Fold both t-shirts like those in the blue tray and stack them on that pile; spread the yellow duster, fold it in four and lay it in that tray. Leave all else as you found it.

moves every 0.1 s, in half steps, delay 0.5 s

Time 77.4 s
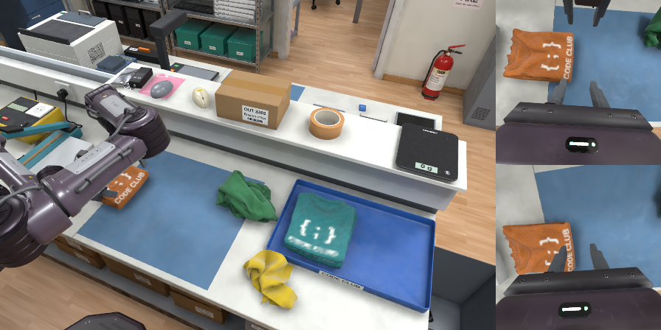C546 R402708455507599515591500458045e440618389 L386707423526582552590500456045e301668433

R499502504493472502500 L496504499501500504500
R499500506496470501500 L496504499
R500500506496468501500 L494506499501500504504
R501500504494468500500 L494506500501500504500
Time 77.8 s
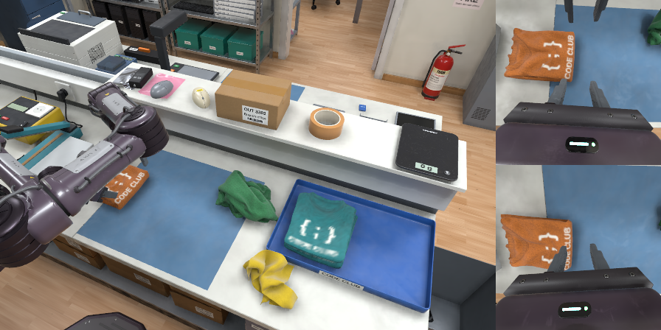C546 R402708456505599513596499472045e439618389 L385708423524582552589502455045e300668433

R501500504494468499500e478490513 L496506501501502504500
R501500504496468499500 L496506501501502504500
R501500504496466499500 L494504500499500504500
R501502504496466499500 L496504499499500504500
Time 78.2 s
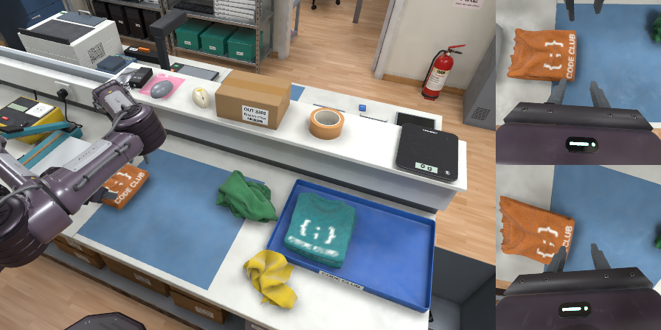C546 R402708458501600509600500494048e437617391 L384709423522582552589505455048e300668433

R501502504496468499503 L496506499501500504500
R501500504496468499500 L496506499501500504500
R501500502497468497500 L496506499501500504500
R500502502499468498500 L496504499501500504500
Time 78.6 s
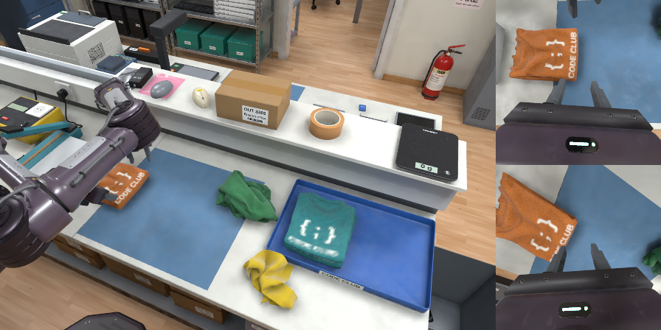C546 R403709459499600505598500519048e434615393 L383711424519583552588509454049e300669432

R501502502499470498500 L496504499499500504500
R501500502500470498500 L498504500499500504500
R500502500500470498500 L498504501501500504500
R500504500501470496500 L498504500
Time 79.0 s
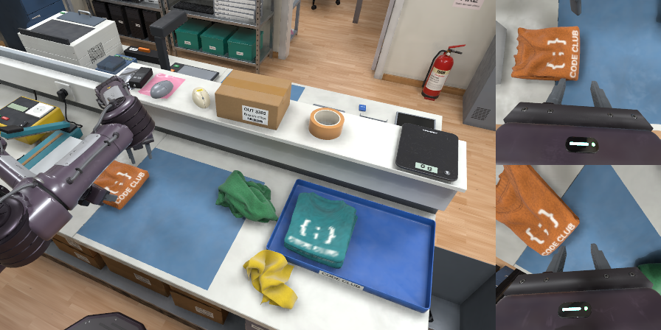C546 R403709461499600502592500540048e430615395 L383712424517584552588511454049e301670432

R500502502503470497500e488492505 L498504500500500502500
R500502502504470499500 L498504501499500504500
R498504501504470499500 L498504501501500504500
R500506500505470497500 L498504500501500504500
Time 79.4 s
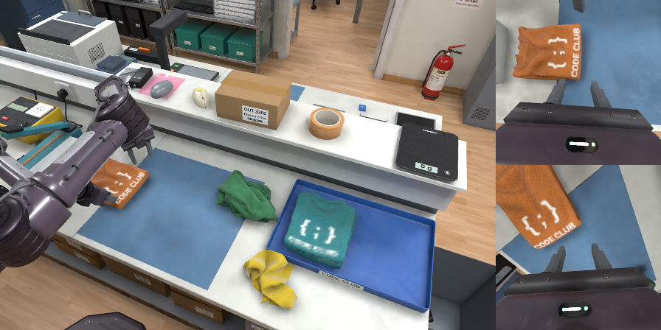C546 R403710462500600500579500561051e427614396 L382714425514584552588514454049e301671431

R500504502505468497500 L500502502
R500504502507468498500 L500502502499498504500
R500504502507470498500 L498504501
R498506501506470500500 L498504501499500504500
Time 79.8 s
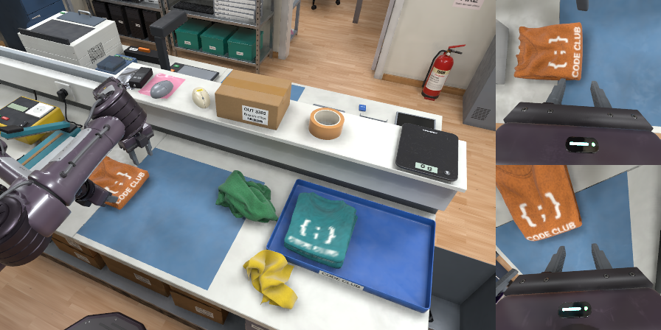C546 R403711463502600502560497580051e426612396 L382715425511585552587517454049e301671430

R498506501506470500500 L498504501
R500506502506470500500e500494498 L500504502500500502500
R500504502507470498500 L499502504501500504500
R496504501507468498500e507506498 L499502504501500504500
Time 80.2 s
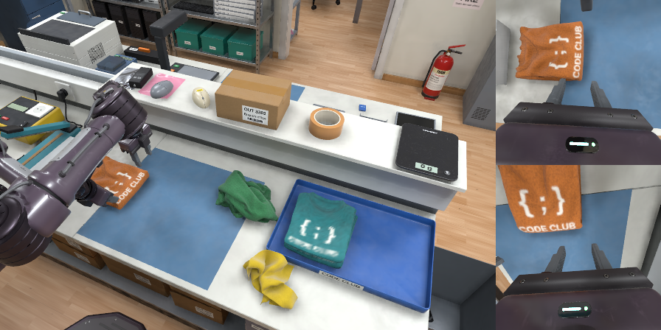C546 R404712464503600507539493592051e427611396 L382716426508585552587519455049e302671430

R496506501506470500500 L500504502499498504500
R498508501506472500500 L500506502
R500506502506470500500 L499504504499500504500
R498506501506470500500e509508496 L499504506
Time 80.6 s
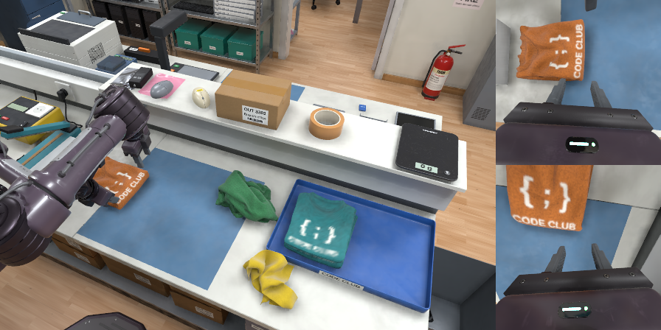C546 R403714465501599511520489597051e428610395 L382717427507585552587521454049e302673429

R496508501506470500500e514518495 L499504506499500504500
R496508501506468501500e514520495 L500506506501498504500
R495508503506468501500 L502506509501498504500
R496510501506468501500 L501506511499500506500
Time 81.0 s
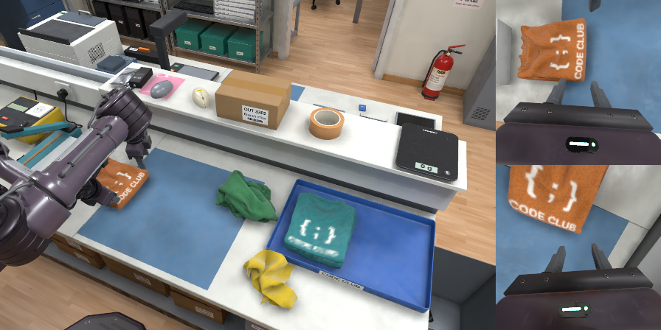C546 R403715465499599516497484599051e430610394 L382718428503586551586523455049e302673428

R494510500508466502500e512516495 L501506511499500506500
R493510502508466502500e514522493 L501506511499498504500
R494510500506466501500 L501506511499498504500
R496512501506468501500 L503506513499500504500
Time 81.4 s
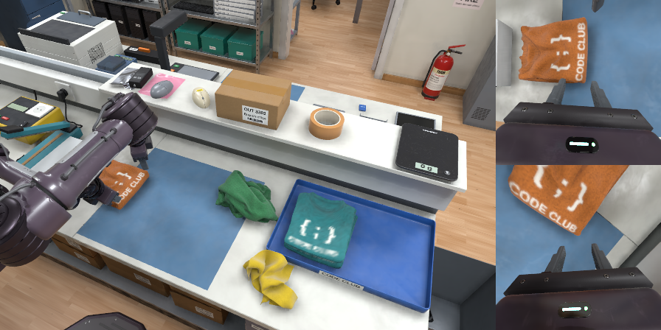C546 R403717466495598520474480594051e433612392 L382720430501586551586526455049e303674427

R494512500505468503500e504518499 L503506513499500504500
R494510500505468503500e509522498 L501504513499498504500
R494508500506472501500e500518502 L501504511499498504500
R496508501506474501500 L503506511499500504500
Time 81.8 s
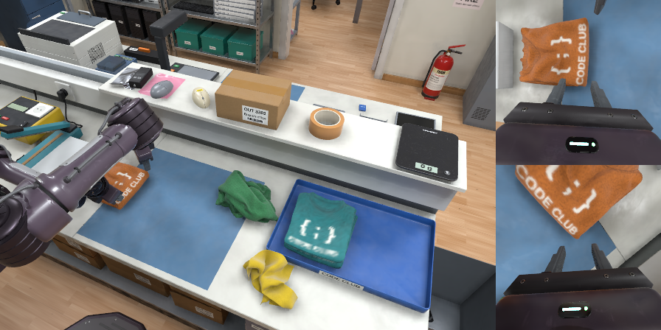C546 R402720467488597523449474582051e436614391 L383722433497586550585529456049e304676426

R494510499503476503500 L501506511499500504500
R494508499504478501500e500520502 L502502509
R494506499504482501500e500522500 L502502507500498502500
R496504499502486500500 L500502506
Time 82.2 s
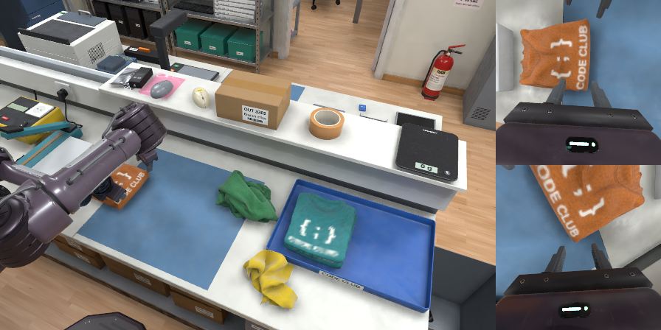C546 R401723468480595522431470566051e437617390 L384723436493587549584531456049e305677424

R498500500502490500500 L501500504500500502500
hold
hold
hold
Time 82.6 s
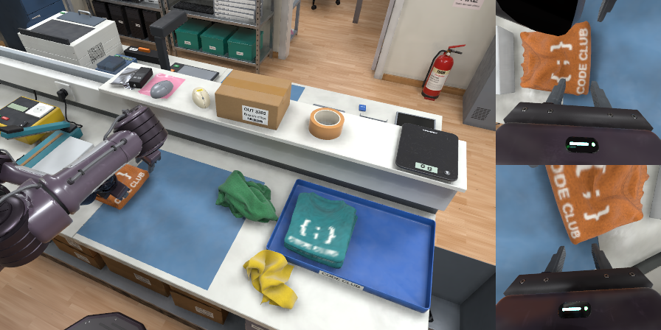C546 R400725468475594521420467550051e437620390 L385725439491587548584533456049e307678422

hold
hold
R496498499 L496498499
hold
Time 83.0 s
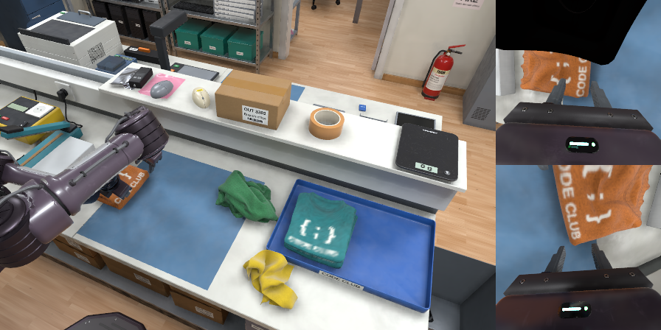C546 R400726468473594521417466544051e438621390 L385725440489587548583534457049e308679421

L496498499
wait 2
R497506497500498500500 L497504497
R497512497 L497512497
R496516499 L496518499500498500500
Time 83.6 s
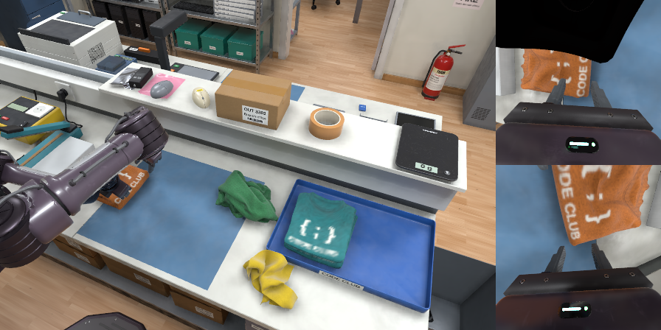C546 R399726468473594521417466544051e437621391 L385725440489587548583534457049e307679421

R496520499500498500500 L497520497
R494524499 L497522497
R494526499500498500500 L497526497500498498500
R494526499 L497526497
R493526496500498500500 L495524497500498500500
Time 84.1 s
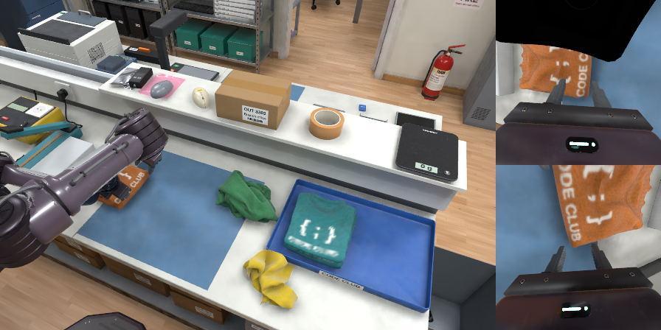C546 R399728468472594520416466543051e437622391 L384727440489587548583534457049e307679421

R494522499 L497522497
R496520499500498500500 L499520498
R496516499 L497516497500498500500
R496512499502498500500 L497512497
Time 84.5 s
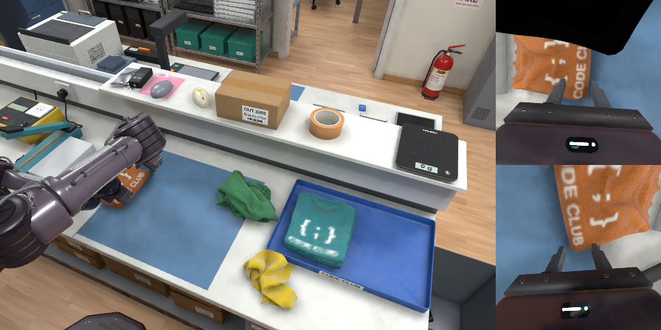C546 R398734468472594520416466542051e435626392 L384733440489587548584534458049e307682418

hold
R499506498 L498504500500500500503
hold
R498506500500500500500 L498504500500500500503
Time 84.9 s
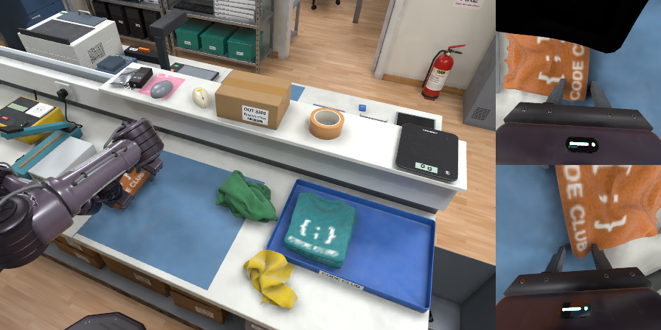C546 R397739468471594519415466541051e433630393 L384738439488587547584534459049e307684414

hold
hold
hold
hold
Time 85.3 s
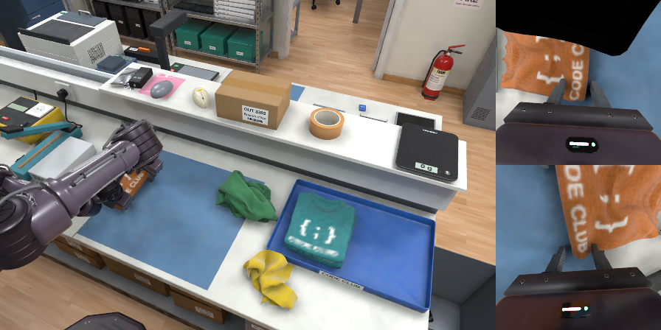C546 R397739468471594519415466540050e432631393 L384739439488587548585534460048e307684413

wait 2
R496504499502500500493 L496504499500500502494
R494504500502500500486 L496504499500500502487
R494504500 L493500502
R492504500501500502478 L493498502500500500490
R489502501 L491498502500500500490
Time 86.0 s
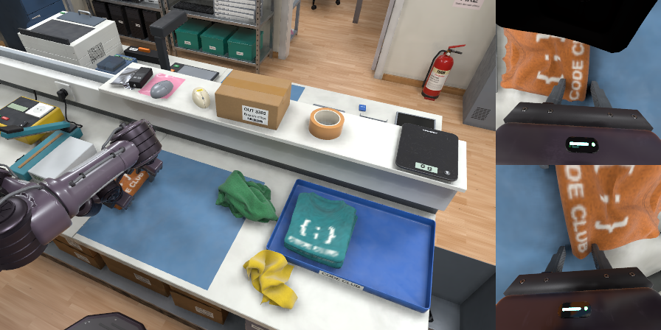C546 R397739468472594519415466540050e432631394 L384739439488587548585534460049e307685413

R489496501502500500490 L494496500500500498493
R494496500500500500490 L494496500
R496496499500500500490 L494498499500500500490
R496498499 L494498499
